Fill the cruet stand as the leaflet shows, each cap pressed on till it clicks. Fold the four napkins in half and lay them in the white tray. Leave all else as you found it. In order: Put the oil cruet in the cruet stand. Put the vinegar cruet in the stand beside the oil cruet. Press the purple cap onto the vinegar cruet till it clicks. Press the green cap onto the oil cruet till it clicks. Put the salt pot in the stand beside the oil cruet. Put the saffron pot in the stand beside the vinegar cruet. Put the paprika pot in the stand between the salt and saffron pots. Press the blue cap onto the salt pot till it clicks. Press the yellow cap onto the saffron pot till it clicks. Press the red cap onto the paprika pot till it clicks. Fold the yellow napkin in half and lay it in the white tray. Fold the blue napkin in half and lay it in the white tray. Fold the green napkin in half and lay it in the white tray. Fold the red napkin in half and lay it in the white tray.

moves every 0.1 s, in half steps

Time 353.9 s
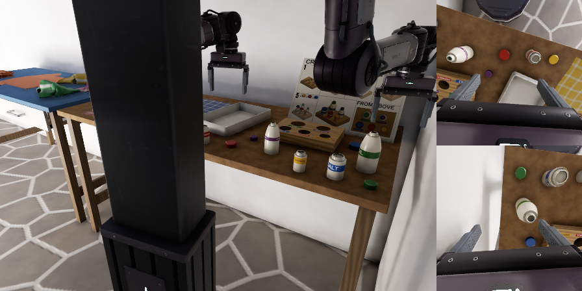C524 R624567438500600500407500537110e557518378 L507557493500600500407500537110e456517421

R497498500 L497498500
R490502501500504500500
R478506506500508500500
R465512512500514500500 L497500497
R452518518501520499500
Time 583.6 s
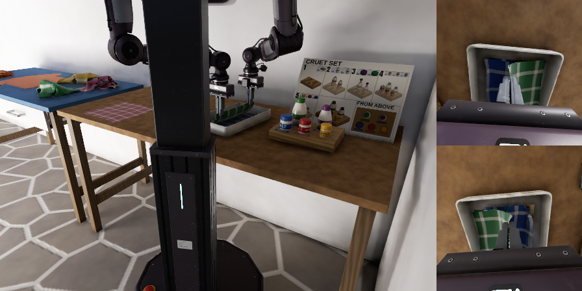C524 R534591570500600500575500433002e553514492 L500591531499600500425499566002e425520484

R519512479 L520514481
R519512479 L518512481
R518512481 L516510482
R516512484 L516512482
R516510484 L514512484
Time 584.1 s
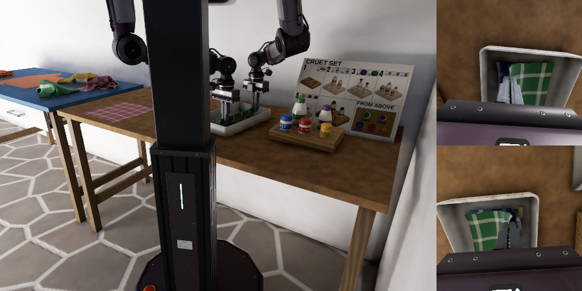C524 R540595565500600500575500434002e557514487 L506595527499600500425499566002e428520486

R514510484 L514510484
R514510484 L514510484
R514510484 L514510484
R510508488 L510508488
R507504491 L507506491
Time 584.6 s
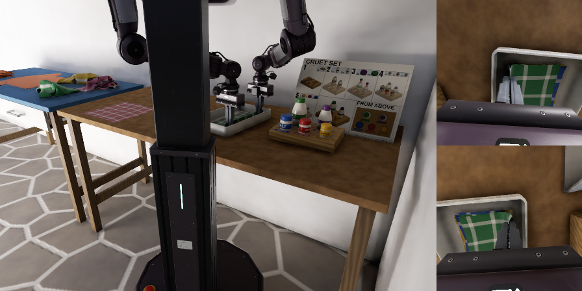C524 R544598561500600500575500433002e560514484 L510598523499600500425499566002e430520487

R503502494 L503502494
hold
hold
hold
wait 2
R498498500 L496498501
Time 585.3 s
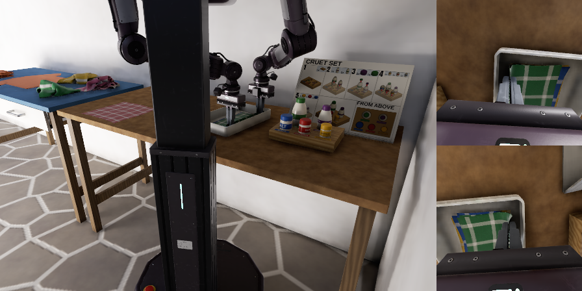C524 R544598561500600500575500433002e561514484 L510598523499600500425499566002e431520487

R496498501
hold
hold
hold
R500498498500498500524 L498498498500500500524
hold
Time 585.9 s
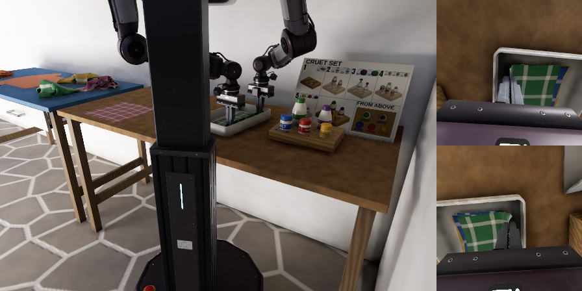C524 R544598561500600500575500434002e561514484 L510598523499600500425499566002e431520487

hold
hold
hold
hold
hold
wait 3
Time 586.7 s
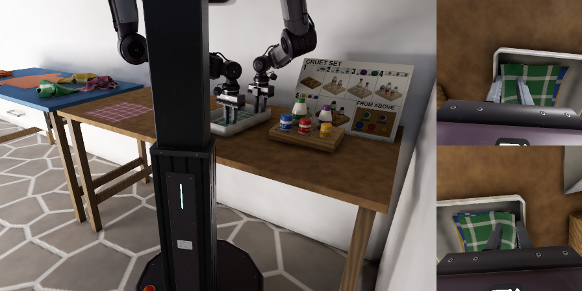C524 R544598561500600500575500434026e561514484 L510598523499600500425499566026e431520487

R498490498 L500492498
R498484498 L500486498
R497476496 L497478496500500498500
R496470499e487506496 L496470499
R489464506 L489466506
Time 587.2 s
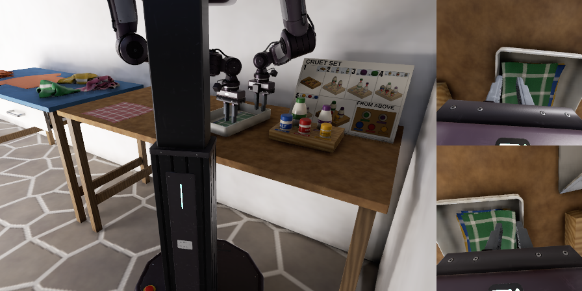C524 R544594561500600500575500434026e559515483 L510593523500600500425500566026e430520485

R480462513 L480462515
R473460522 L471462522
R467462525 L467462525
R471466522 L471468522
R478476515 L480478515
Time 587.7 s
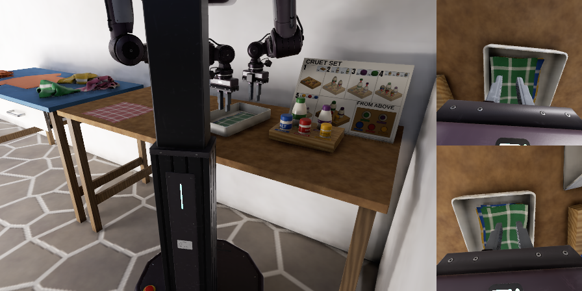C524 R537584567500600500575500434026e551515489 L503584529501600500425500566026e426520482

R489488508 L489490506
L496496501
R499498496
hold
R498498498
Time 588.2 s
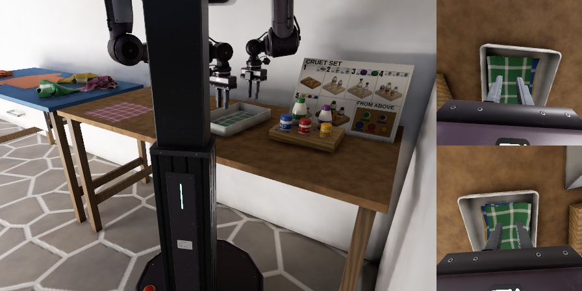C524 R536582568500600500575500434026e550515490 L502582529500600500425500566026e426520481

hold
B500502500
B500506498
B501512496
B501518494
